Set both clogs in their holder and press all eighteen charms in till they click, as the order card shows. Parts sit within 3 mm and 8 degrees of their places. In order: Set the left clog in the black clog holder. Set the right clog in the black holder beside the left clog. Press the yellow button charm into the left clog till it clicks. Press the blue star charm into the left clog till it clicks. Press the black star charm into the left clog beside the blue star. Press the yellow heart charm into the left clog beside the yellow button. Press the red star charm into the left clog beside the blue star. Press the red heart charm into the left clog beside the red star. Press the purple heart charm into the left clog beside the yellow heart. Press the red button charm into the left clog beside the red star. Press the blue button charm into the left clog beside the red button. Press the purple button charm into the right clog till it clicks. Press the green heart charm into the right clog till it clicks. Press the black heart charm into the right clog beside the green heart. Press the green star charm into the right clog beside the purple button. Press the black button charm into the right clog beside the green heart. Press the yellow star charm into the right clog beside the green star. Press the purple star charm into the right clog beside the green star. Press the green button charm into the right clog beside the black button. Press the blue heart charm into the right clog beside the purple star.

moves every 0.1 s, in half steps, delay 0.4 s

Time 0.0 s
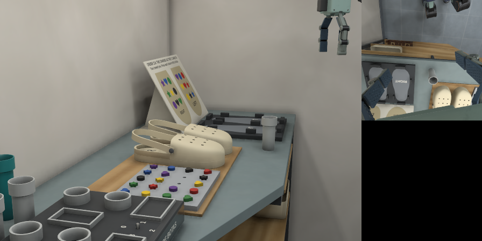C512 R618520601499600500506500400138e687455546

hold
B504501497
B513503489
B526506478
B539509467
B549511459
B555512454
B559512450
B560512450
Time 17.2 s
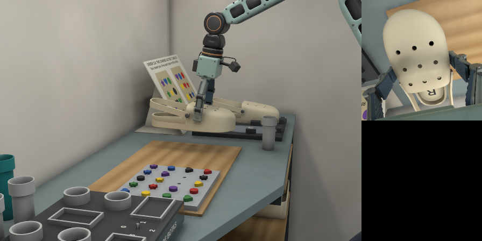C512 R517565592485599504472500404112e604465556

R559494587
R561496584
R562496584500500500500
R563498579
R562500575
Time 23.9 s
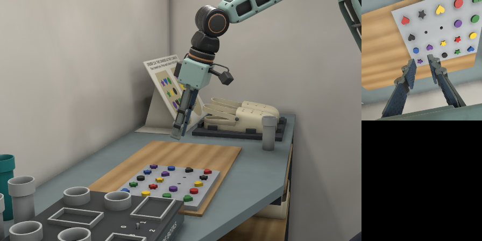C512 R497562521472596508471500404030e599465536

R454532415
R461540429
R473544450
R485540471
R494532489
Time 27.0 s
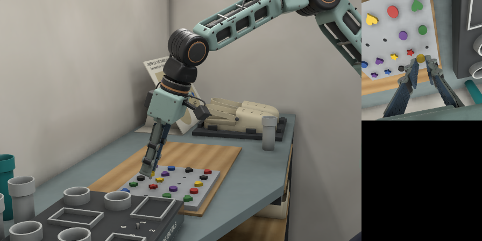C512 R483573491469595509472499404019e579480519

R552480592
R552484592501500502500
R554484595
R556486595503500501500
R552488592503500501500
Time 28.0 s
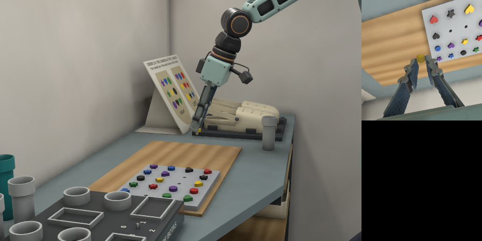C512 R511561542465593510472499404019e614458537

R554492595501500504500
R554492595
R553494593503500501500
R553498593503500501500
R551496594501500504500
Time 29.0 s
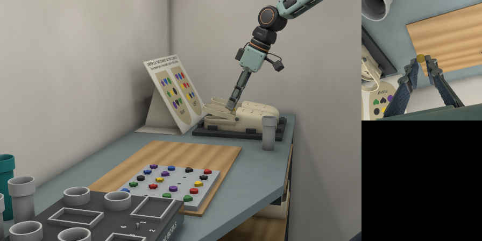C512 R541557595460591511472499404019e632455539

R552500596
R552500596503502501500
R552502596503502501500
R554504595
R554506595501500502500
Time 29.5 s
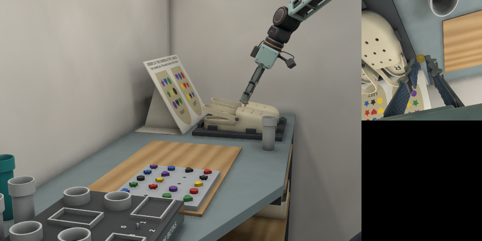C512 R555556621457589512472500404019e630456546

R551508594e501522566
R549508595
R549510593503500501500
R544516586
R534522569503502501500
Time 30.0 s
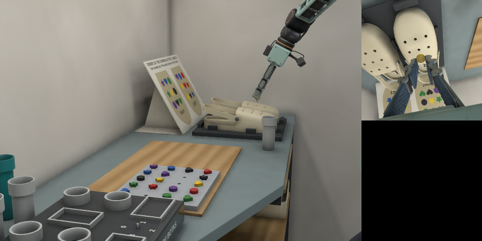C512 R570557648456589512472500404019e627460561

R522526549
R510526526
R501524508
R498514501
hold
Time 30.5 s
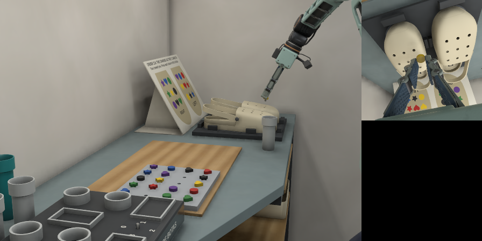C512 R581562671455588513472500404019e627468579

R499500498
hold
hold
R496504501
R494510502
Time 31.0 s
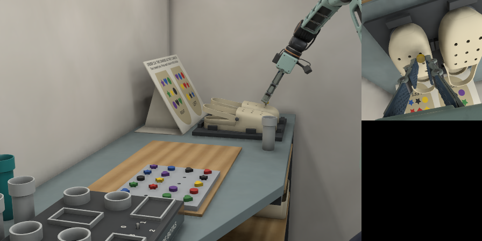C512 R582566673455588514472501404019e627471583

R494512502
R498510501
R498510501
R498512501
hold
R499504498
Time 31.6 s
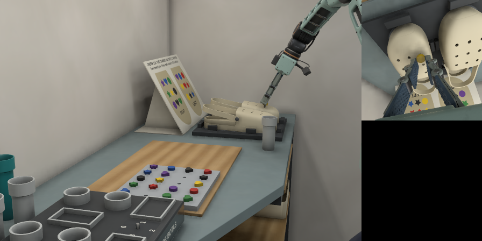C512 R581567673455588514472501404019e627471583

hold
hold
R498516501498500501500
R496530501
R496530499
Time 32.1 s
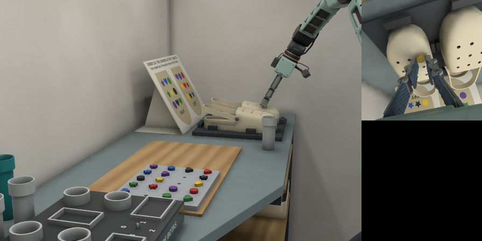C512 R581569673455588514472501404019e627472584

R496530499
hold
hold
R498516501497498499500
R501502502
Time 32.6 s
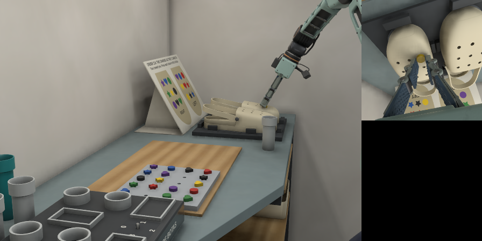C512 R581570673454588515471501404019e627472585

R503500501497498499500
R503498501499498498510
R500498500500500500505
hold
hold
R502498499
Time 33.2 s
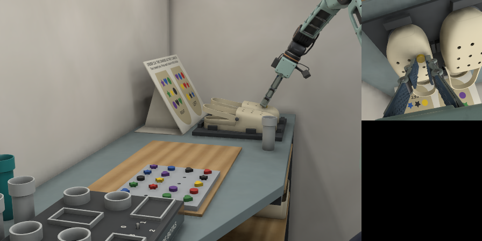C512 R581570673455588513473501404019e627472585

R503484497
R501468491500500500506
R483462466
R463468439
R446476422499500498500
R438482412
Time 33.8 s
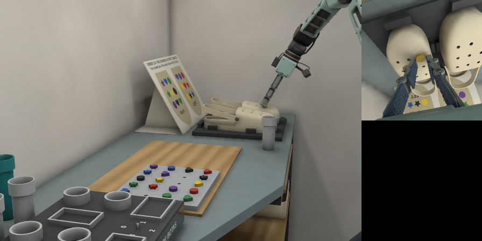C512 R581568673455588513473500404024e627472584

R437488408
R437490408499498498500
R437494410499498496500
R437496410497500497500
R437496408497500497500
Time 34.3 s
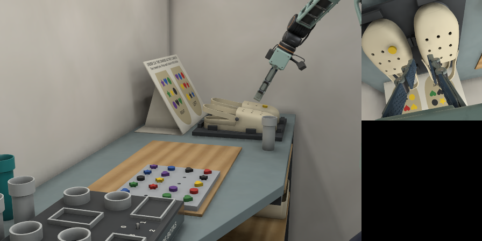C512 R571560656455588514472501404030e626463570

R438496412499500496500
R435498409499500496500
R436500411499500496500
R436502411497500497500
R437502410497500497500
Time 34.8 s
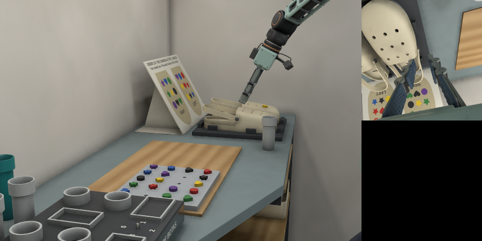C512 R555559634457589513472500404030e626458555

R436502411499500496500
R435504409499500496500
R436506411499500496500
R436506411499500496500
R436506411497500497500
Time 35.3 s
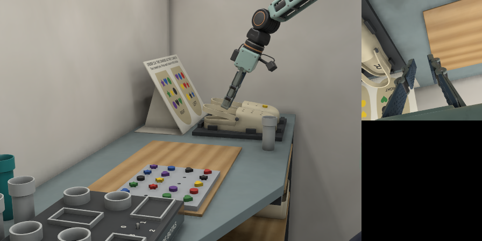C512 R536559606461591511472500404030e624457547

R436508413497500497500
R436510413
R435512409499500498500
R435512409499500496500
R436514413
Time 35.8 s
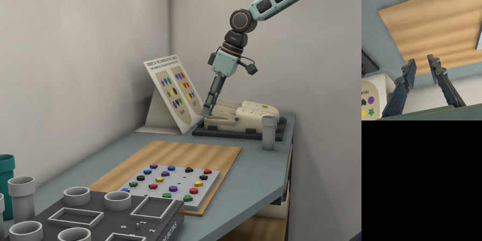C512 R518560581465593510472500404030e617458543

R436516413497500499500
R436518411497500499500
R436524411
R437528414500500500500
R440534417
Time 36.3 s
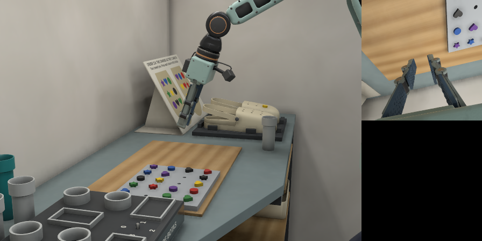C512 R500563556468594510471500404030e603463540

R445540424498500501500
R460544442
R474546465
R488538483
R496528495
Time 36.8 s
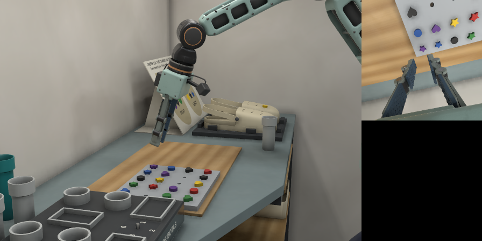C512 R483570532470595509471500404030e586472532

R500512500
R500504500
hold
hold
R498512501
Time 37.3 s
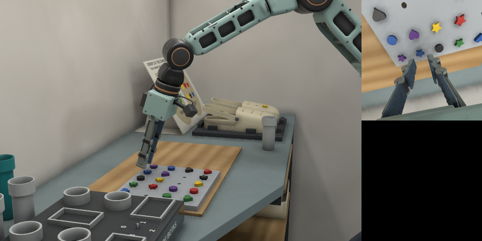C512 R476581523470595508471499404030e578479528

R496524501
R498522501
hold
R500500500
R498500501500500500479
hold
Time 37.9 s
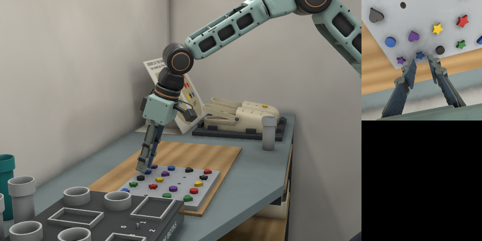C512 R476584523469595508471499404030e577481528

hold
hold
hold
hold
R500498500
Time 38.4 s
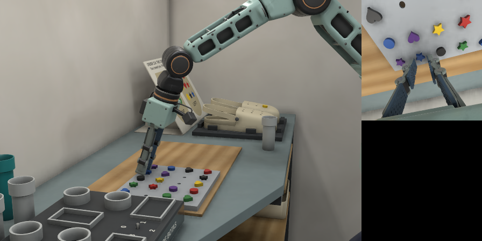C512 R476585523469595508471499404023e576481528

R500484500
R503464503
R512448517
R523440534
R540444558
R551456575
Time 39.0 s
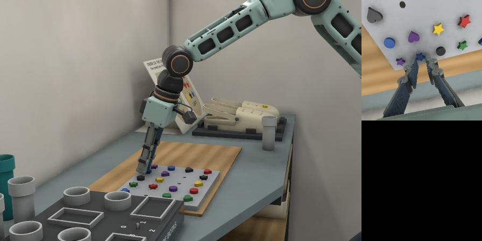C512 R476584523469595508471499404020e577481528

R558466583
R558472583502500499500
R559476585503500501500
R559478587
R562482588
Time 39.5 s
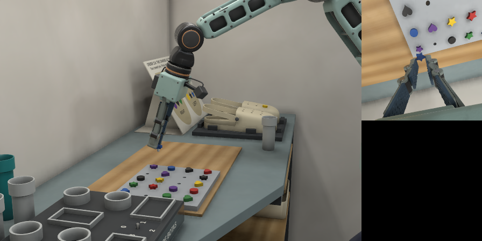C512 R484570535469595508471499404020e588471533

R560484589501500502500
R559486585
R561486586503500501500
R560488589503500501500
R560490589501500502500
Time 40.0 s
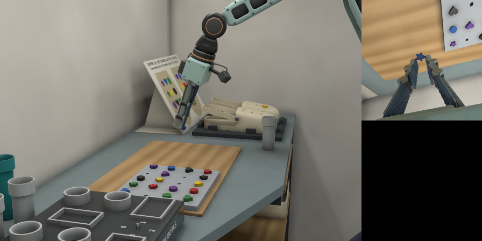C512 R500563559467594509471499404020e603462541

R559490587501500502500
R560492589501500504500
R560492589
R559494587503502501500
R559494587503502503500
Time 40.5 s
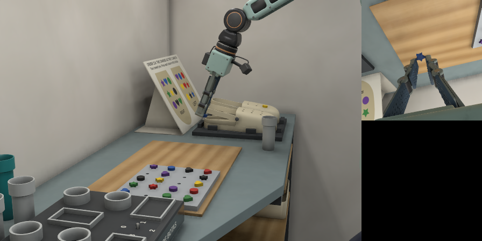C512 R517559583465593510472499404020e616458545

R560494589
R561496591501500502500
R560496589501500504500
R559498587
R560498589503500503500
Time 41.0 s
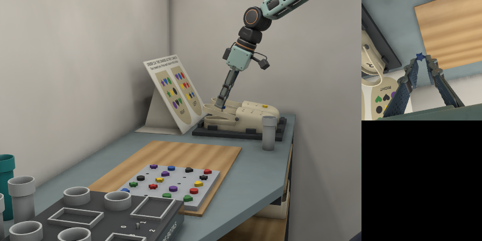C512 R533557607462592511471500404020e622457548

R558500590
R557498588501500504500
R559500587
R560502589
R558504590501500504500
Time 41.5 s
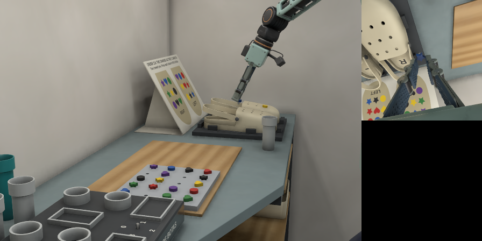C512 R550556632459590512472500404020e624459556

R558506590
R560506589
R558508590503502501500
R554512585
R550516578
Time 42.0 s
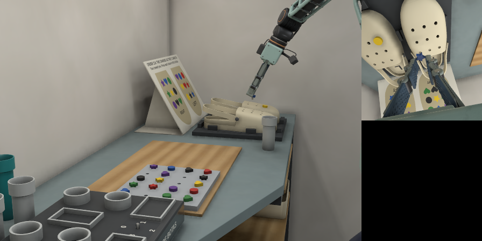C512 R566556657457589512472500404020e625464570

R538522565
R525528546
R510528522
R498522507
R496512501
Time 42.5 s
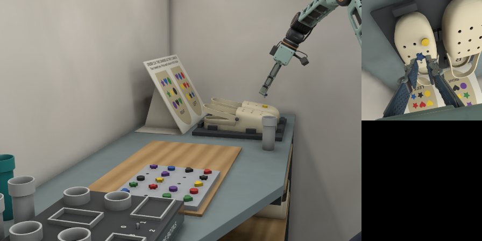C512 R582559680455589513472500404020e627474587

hold
hold
hold
R499504498
R497508499
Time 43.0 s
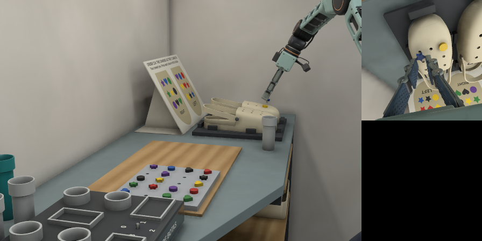C512 R585565687455588514471500404020e628479593

R498510501
R498512501
R497514499
R497514499
hold
hold
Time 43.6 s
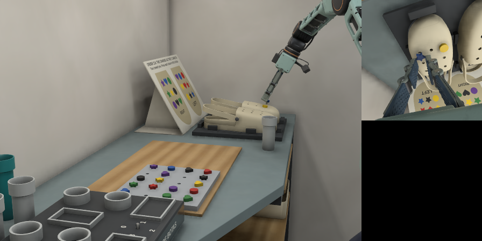C512 R584567687456589514471501404020e628480594

hold
R498516501
R496530501
R496532501
hold
hold
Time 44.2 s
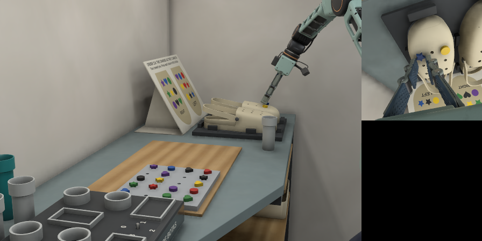C512 R584569687455588514471500404020e628480594

R498514501497498499500
R500502500
R500500500
R500498500500500500510
R500498500500500500506
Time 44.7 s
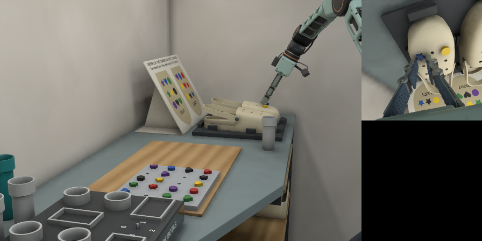C512 R584570687455588514471501404020e628480595

hold
R501500502
R500498500
R502484499
R501468491500500500503
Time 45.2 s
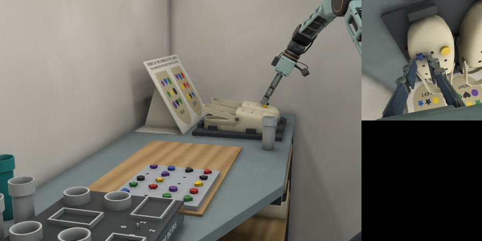C512 R584569687455588514472500404026e628480594

R491464465
R479470435
R467474414499500498500
R463482403
R462488401
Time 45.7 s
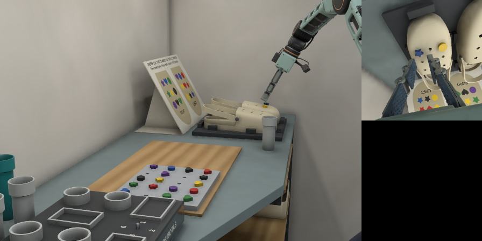C512 R584565685455588514472501404029e628479593

R461492399497498499500
R459494398497498497500
R457494401
R457494401499500496500
R460496402499500496500
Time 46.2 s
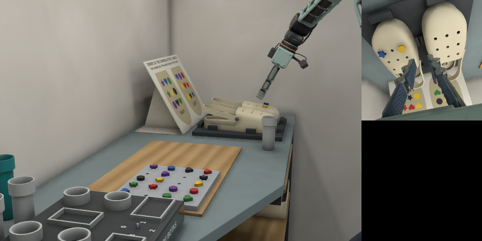C512 R575560661456589514471501404029e627466574

R458498402497500497500
R458500402497500497500
R457502401497498497500
R460502402497500497500
R460502402498500494500
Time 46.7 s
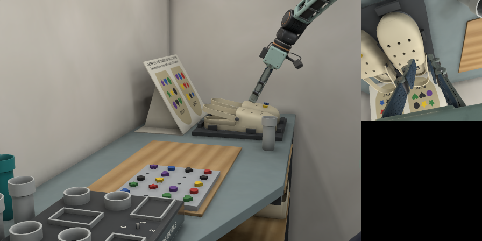C512 R563558633458590513471501404029e629458555

R460502402
R457502401497500497500
R457504401497500497500
R458506402499500496500
R459506404499500496500
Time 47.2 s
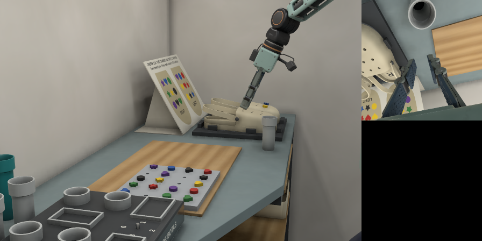C512 R551559605461592512471500404029e633455541

R457508401497498497500
R457510401497498497500
R458510402497500497500
R456510401
R456512401499500498500
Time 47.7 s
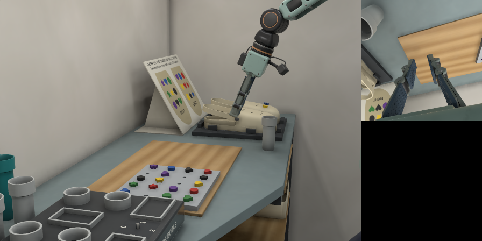C512 R541560581464593511471500404029e634454535

R457514401499500496500
R457518401
R456520403
R456522403497500499500
R459526406
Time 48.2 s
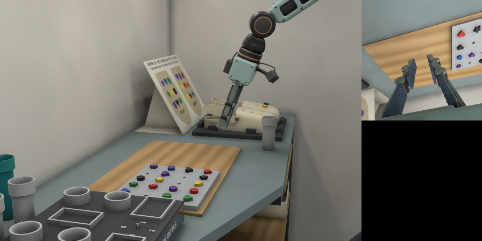C512 R528563551468594510471500404029e629455535

R461534410
R466538419
R474542439
R482544462
R491538482
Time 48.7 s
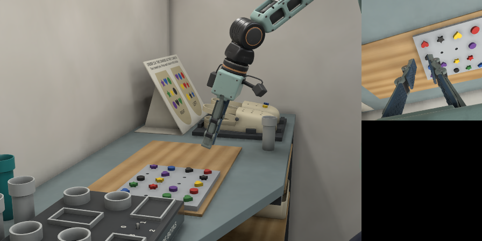C512 R517570524470595509471500404029e614458536

R497526492
R502512499
R501504502
R501500502e499502509
hold
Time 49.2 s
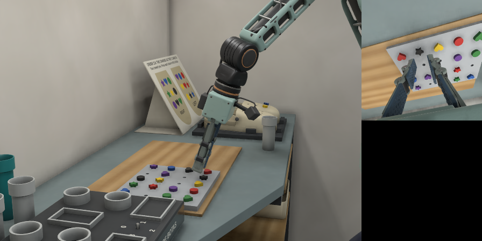C512 R512581512470595509471500404029e600463533

hold
R500512500
R501522502
R501520502
R500508500
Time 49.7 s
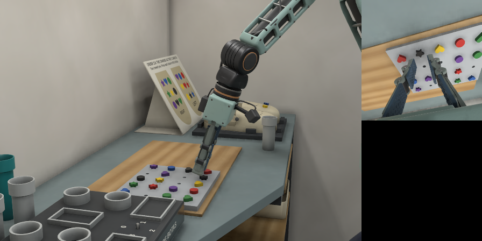C512 R512581512469595509471499404029e600464534

hold
R500500500
R500500500500500500480
hold
hold
hold
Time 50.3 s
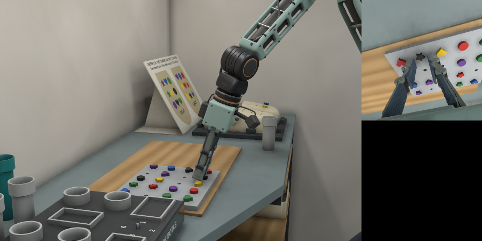C512 R512585512469595509471499404029e598465533

hold
hold
R500490500
R500472500
R504454511
R514442533
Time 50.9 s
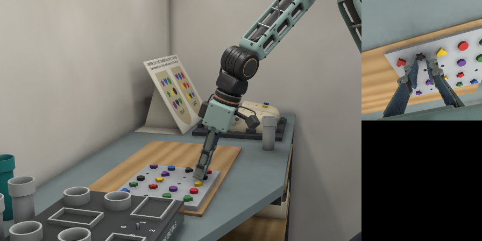C512 R512585512469595509471499404020e598465533

R525438557
R537448578
R542460591500500500500
R544470597
R544474599503500501500
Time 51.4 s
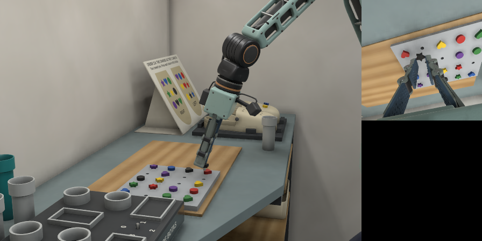C512 R513576516469595509471499404020e605462535

R545478601
R544480599503500501500
R543484599501500502500
R544484603501500502500
R546488603503500501500
